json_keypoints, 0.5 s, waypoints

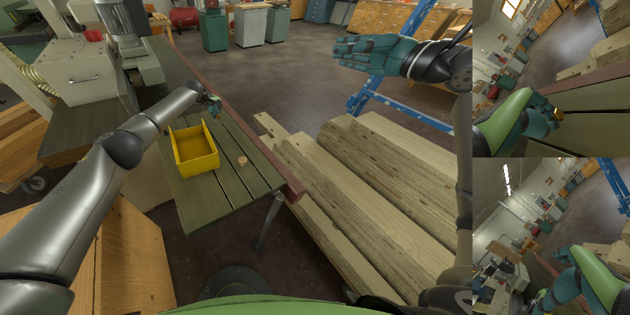R 540 -279 406, 51 85 -11, 84 -52 -11, 96, tips 15 -12 123, 21 106 124, 4 106 125, -13 107 122, -28 104 102. L 803 45 53, 16 4 -99, -81 57 -10, 7, tips 16 -35 125, 21 -57 126, 4 -58 126, -12 -53 122, -27 -52 110. Camera 127 -6 517, 64 -5 -76, -8 -100 0
{"right": {"points": [478.2, -380.8, 419.4, 490.9, -248.3, 412.7, 588.8, -309.1, 399.5], "thumb": [14.9, -12.0, 123.1], "index": [21.1, 105.6, 124.2], "middle": [3.9, 106.3, 125.3], "ring": [-12.6, 106.7, 121.6], "little": [-28.2, 104.3, 102.2]}, "left": {"points": [783.8, 40.3, 171.8, 791.6, 53.1, 52.0, 813.6, 37.6, 54.9], "thumb": [15.5, -35.3, 125.0], "index": [20.6, -56.7, 126.3], "middle": [3.7, -58.1, 125.6], "ring": [-12.4, -52.8, 121.6], "little": [-27.1, -52.5, 109.6]}}

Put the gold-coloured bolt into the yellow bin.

{"right": {"points": [478.2, -380.6, 419.5, 490.9, -248.1, 412.8, 588.8, -308.9, 399.6]}, "left": {"points": [778.0, 43.9, 199.4, 788.4, 54.7, 79.9, 804.8, 43.4, 82.0], "thumb": [15.3, -48.6, 120.9], "index": [20.9, -48.5, 123.5], "middle": [4.0, -55.1, 124.3], "ring": [-12.8, -51.0, 121.4], "little": [-27.1, -52.4, 109.6]}}
